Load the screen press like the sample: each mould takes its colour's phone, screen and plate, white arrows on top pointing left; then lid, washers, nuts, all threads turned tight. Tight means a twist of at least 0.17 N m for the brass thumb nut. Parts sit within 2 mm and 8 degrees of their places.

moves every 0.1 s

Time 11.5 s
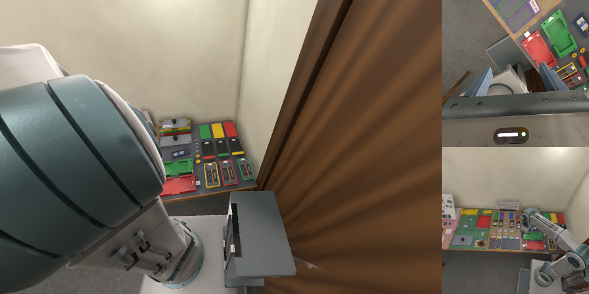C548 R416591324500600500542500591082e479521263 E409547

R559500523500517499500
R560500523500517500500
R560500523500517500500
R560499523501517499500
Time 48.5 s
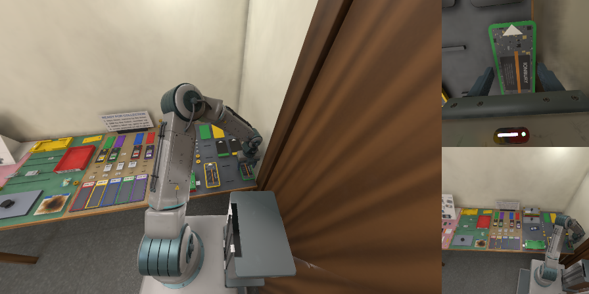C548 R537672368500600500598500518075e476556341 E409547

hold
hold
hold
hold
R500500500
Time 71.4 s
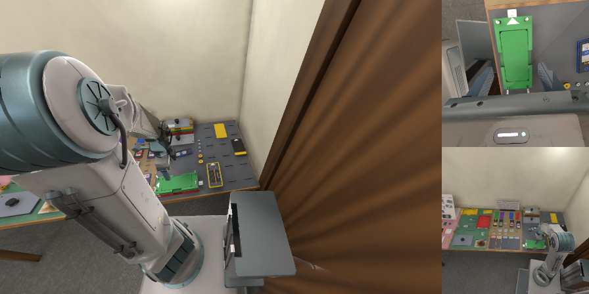C548 R444640341493600499482500598077e460521279 E409547

B550501526
B557502529
B562502531
R499500500 B563502531
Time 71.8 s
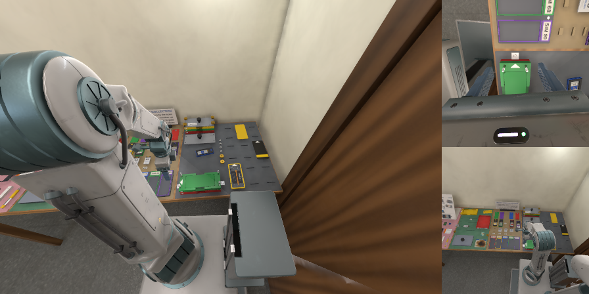C548 R444640341493600499482500598077e457521278 E409547

B561502529
B555502527
B547501523
B537501516
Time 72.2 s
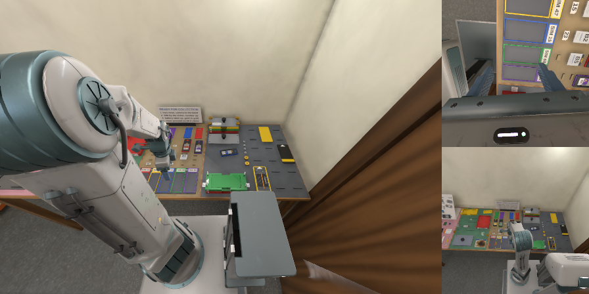C548 R444640341494600499482500598077e462521279 E409547

R502500500 B524500511
B511500505
B505500499
B510500496
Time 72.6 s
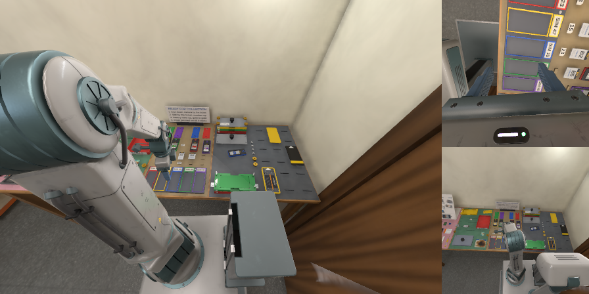C548 R444640341494600499482500598077e461521279 E409547

B521500493
B532500490
B541500487
B548499484
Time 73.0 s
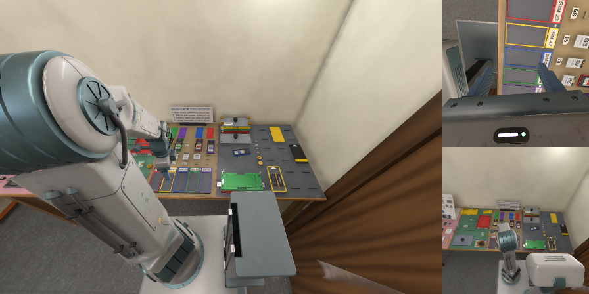C548 R444640341493600499482500598077e461521279 E409547

B554499482
B559499481
B564499481
B568499479
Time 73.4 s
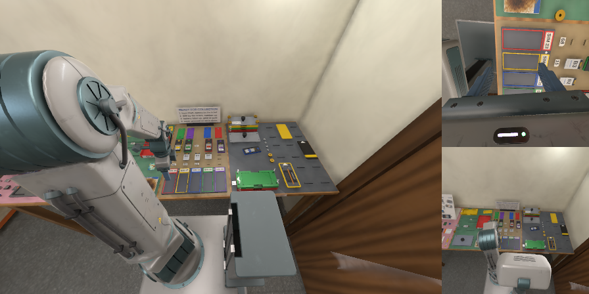C548 R444640341493600499482500598077e458521279 E409547

B570499479
B570499478
B569498478
B567498479
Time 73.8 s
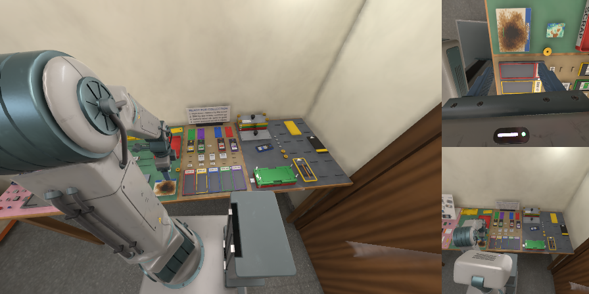C548 R444640341493600499482500598077e461521279 E409547

B564499481
B559499484
B554499484
B547499485
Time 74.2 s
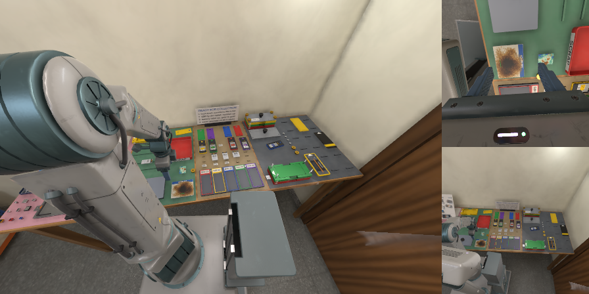C548 R445640341494600499482500598077e459521279 E409547

B540499488
B531499491
B522500495
B512500498
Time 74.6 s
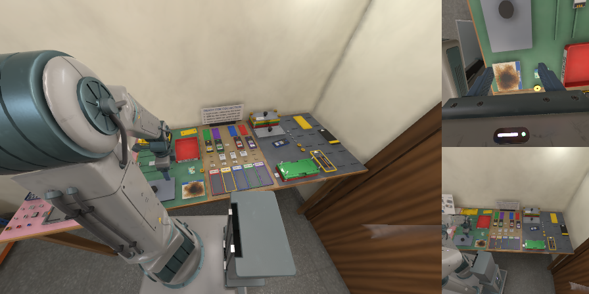C548 R445640341494600499482500598077e461521279 E409547

hold
hold
hold
hold
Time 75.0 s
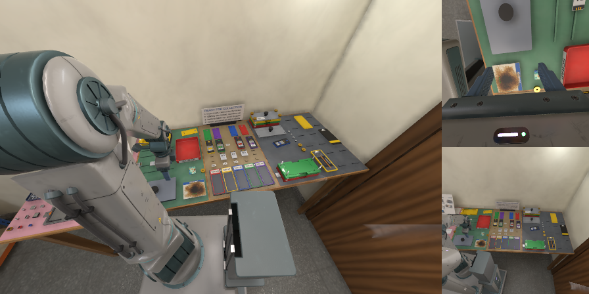C548 R444640341493600499482500598077e461521279 E409547

hold
hold
R496493507
R491486517500500500523
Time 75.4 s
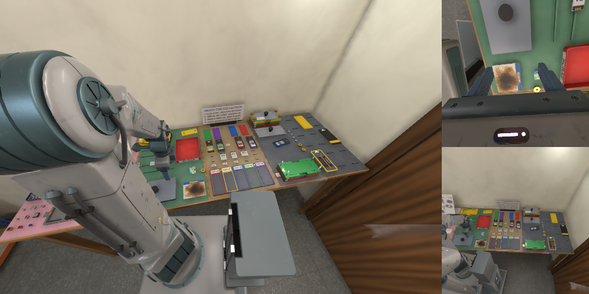C548 R444639342493600499482500598077e461521279 E409547

R484486533500499499500
R477490546
R472494554500499499500
R472497556500498499500
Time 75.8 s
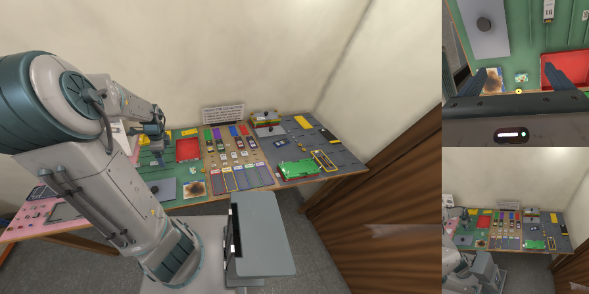C548 R435634360495600499481500598100e448525289 E409547

R472498555
R472500556501499499500
R472500556501499499500
R472500556501499499500
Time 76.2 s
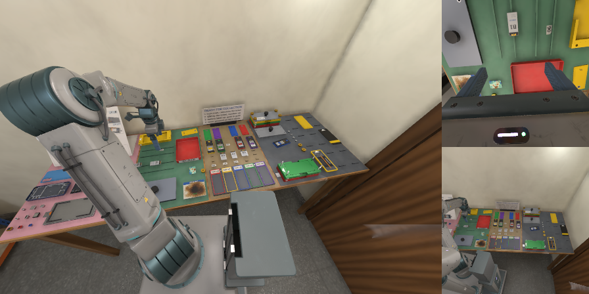C548 R424634381497600499479500598100e434535307 E409547

R473500556501499499500
R472501556
R473505555501499500500
R474511555501498499500
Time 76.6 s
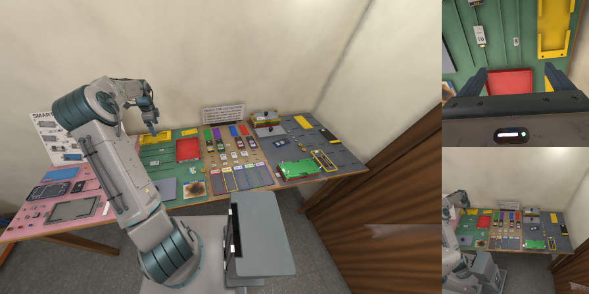C548 R410634408498600499477500597100e426552325 E409547

R475521552
R477531547
R483541537501500500500
R488547527
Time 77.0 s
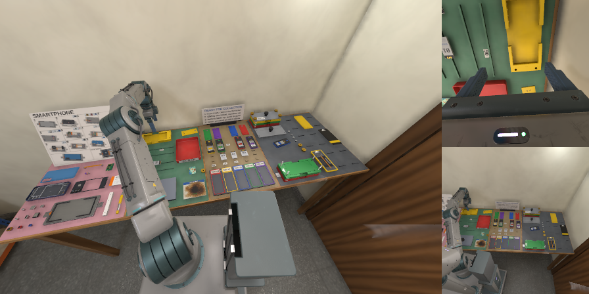C548 R401647427500600499475501597100e424578343 E409547

R492545516501500500500
R496538509
R499527504
R500517501
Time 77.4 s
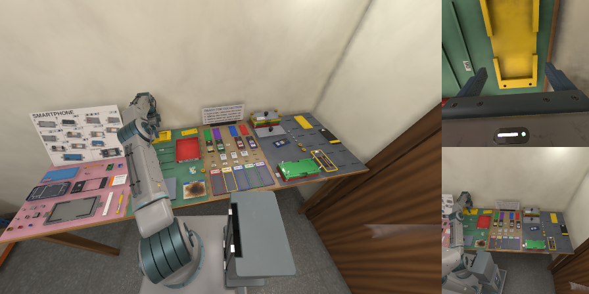C548 R398664432500600500475500597100e425593349 E409547

R500508500
hold
R500500500
hold
hold
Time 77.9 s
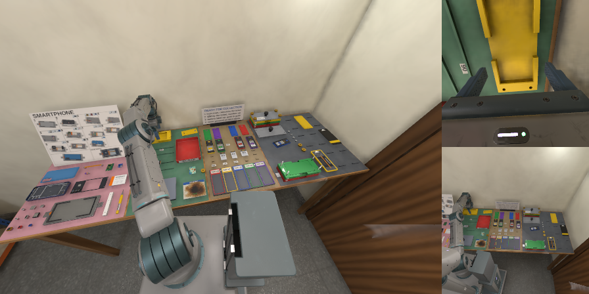C548 R398666432500600500475500597100e425593349 E409547

R501506500
R503512500
R503515500
R501513500
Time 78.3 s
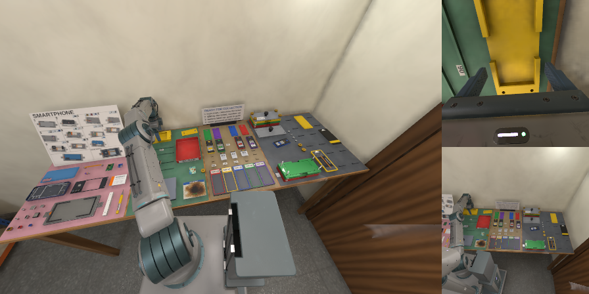C548 R399669432500600500475500597100e425595349 E409547

R500512499
R500511499
R500507500
Re497503499
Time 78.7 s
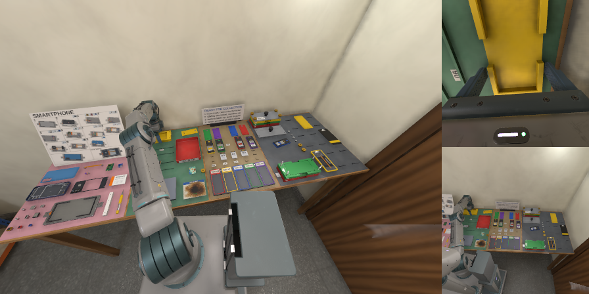C548 R399674432500600500475500597100e424597350 E409547

hold
hold
R500500500500500500483
hold
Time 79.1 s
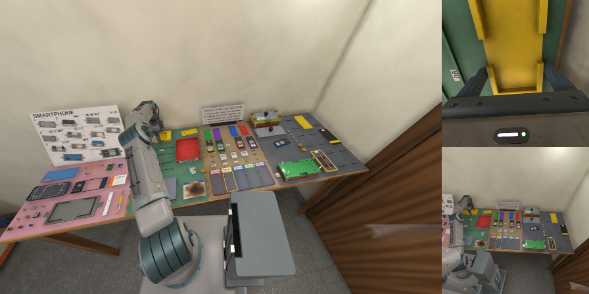C548 R399675432500600500475500597091e423597349 E409547

hold
hold
R500497500
R500487500
R501473499
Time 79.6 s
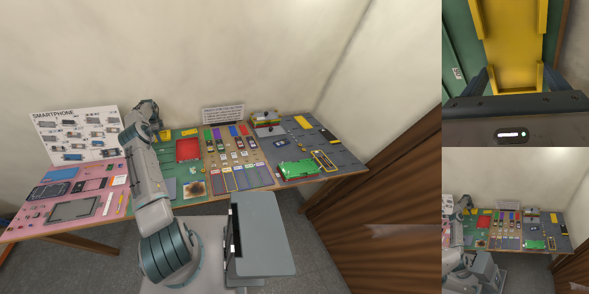C548 R399671432500600500475500597091e424596349 E409547

R503456496
R505444492
R511440483
R517446473
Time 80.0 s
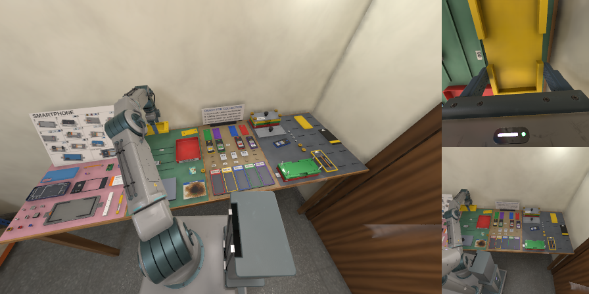C548 R403648427500600500475500597091e424580344 E409547

R524462462
R530479454e502441458
R534491449e505447457
R536496446e510453459
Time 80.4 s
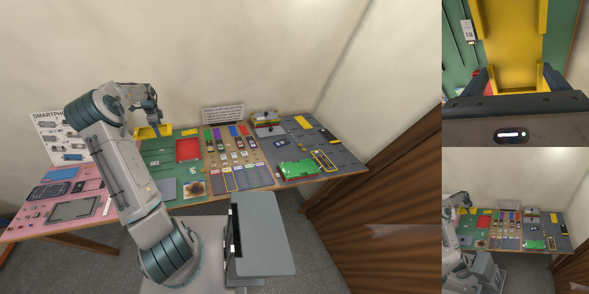C548 R416640407500600500475499597091e426554327 E409547

R537499445e515459461
R537500446
R537500446
R537500446
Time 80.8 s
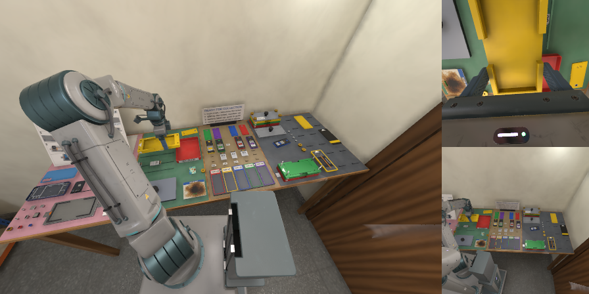C548 R430640387500600500475500597091e434537310 E409547

R537500446
R537499446
R536499447
R535500450500500499500
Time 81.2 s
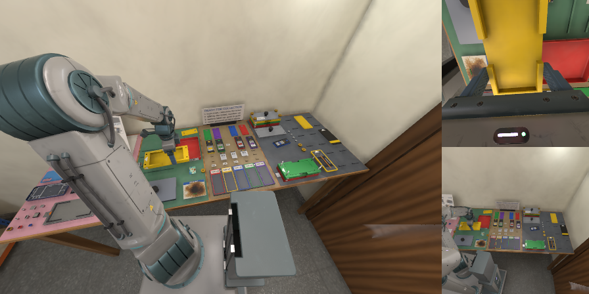C548 R447640361500600500475500597091e447526295 E409547

R530500456
R525499464
R518499475
R511500484
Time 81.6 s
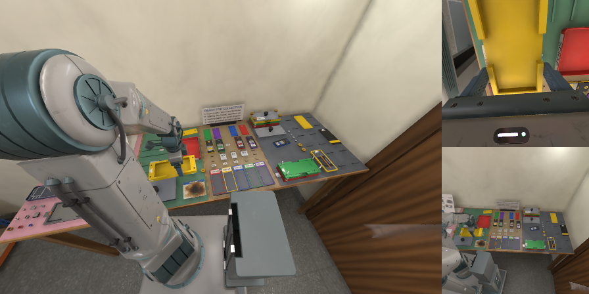C548 R457640347500600500475500597091e459522283 E409547

R505500493
R502499498
hold
hold
hold
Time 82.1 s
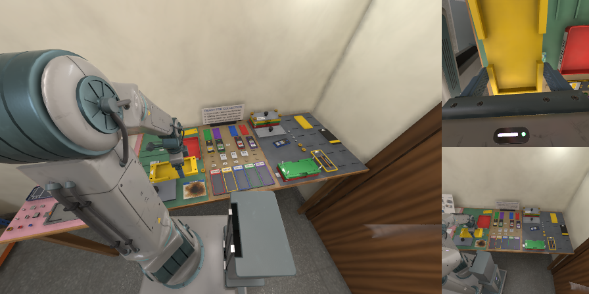C548 R458640346500600500475500597091e461521281 E409547

B497500501
B490500502
B482500503
B475500504
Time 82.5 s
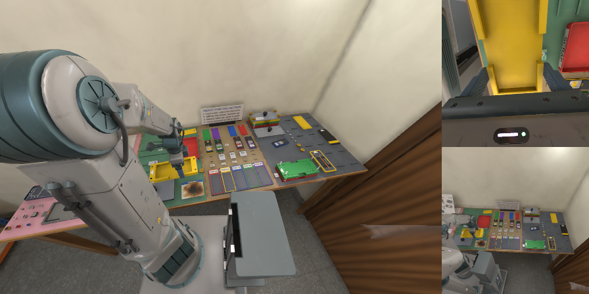C548 R458640346501600500475500597091e461521281 E409547

R501500500500500501500 B468500506
B461500508
B455500509
B449499510
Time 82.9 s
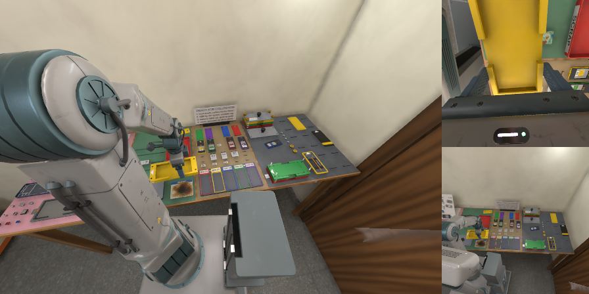C548 R458640346500600500475500597091e461521282 E409547

R500499500 B444499511
B439499510
B436499509
B433499511
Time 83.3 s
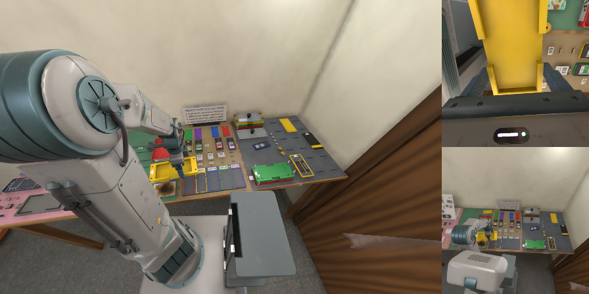C548 R458640346500600500475500597091e461521281 E409547

B430499512
B428499511
B427499512
B428499512
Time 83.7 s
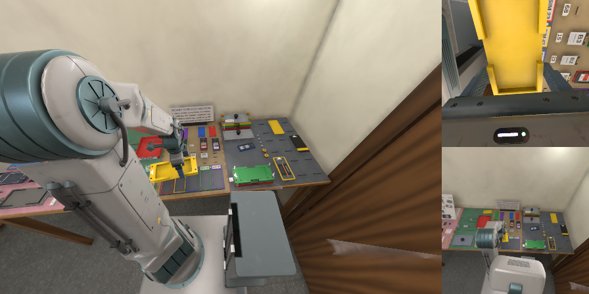C548 R458640346500600500475500597091e461521281 E409547

B428499512
B430499511
B432499511
B436499511
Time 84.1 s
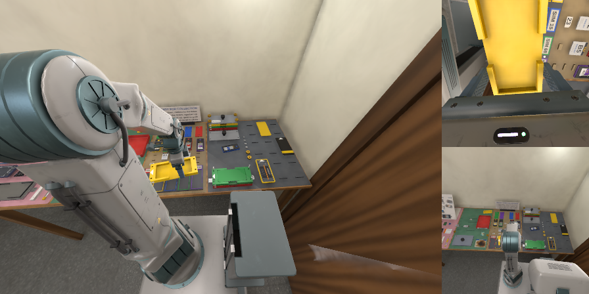C548 R458640346500600500475500597091e464521281 E409547

B439500510
B444500509
B449500509
B454500510
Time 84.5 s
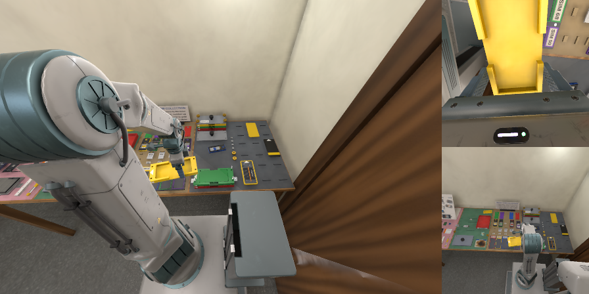C548 R458640346500600500475500597091e460521281 E409547

B460500507
B467500506
B475500505
B482500504
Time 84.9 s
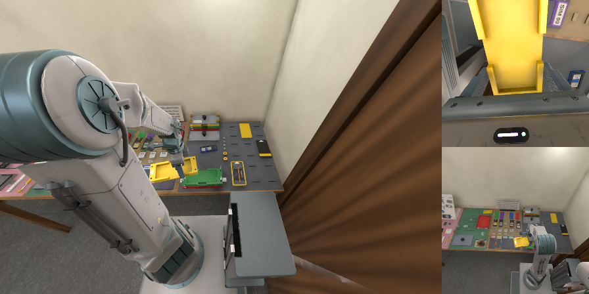C548 R458640346500600500475500597091e462521281 E409547

B490500502
hold
hold
hold
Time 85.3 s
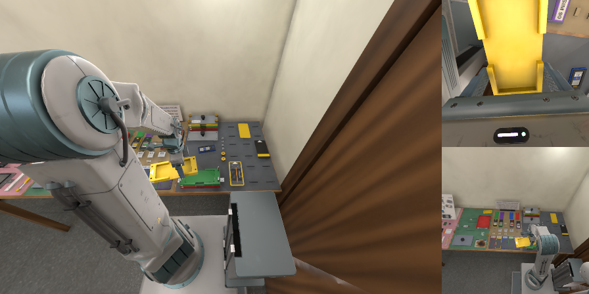C548 R458640346500600500475500597091e461521281 E409547

hold
R505491501500501500500
R511483502500504500500
R528484506500509500500
